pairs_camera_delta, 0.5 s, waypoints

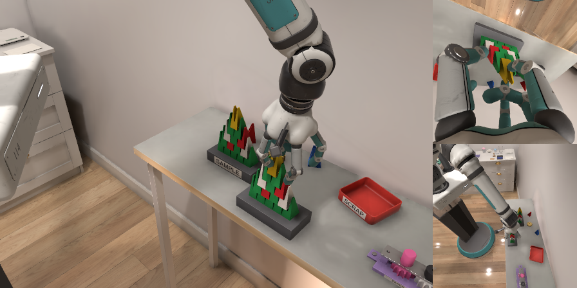R 131 27 786, -7 67 74, -21 -74 64, 50, tips 0 -58 146, 21 -7 149, -12 -17 93, -12 17 148, -68 -22 147. Base. Camera 652, -2 -82 -58

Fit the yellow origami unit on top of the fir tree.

position x=-2 y=-17 z=-12 grip=+2 thumb thumb_x=+0 thumb_y=+1 thumb_z=+0 index index_x=+4 index_y=-1 index_z=+0 middle middle_x=+0 middle_y=+0 middle_z=+0 ring ring_x=-3 ring_y=+3 ring_z=+0 little little_x=+0 little_y=+0 little_z=+0 | base forward=+0 left=+0 turn_left=+0.0
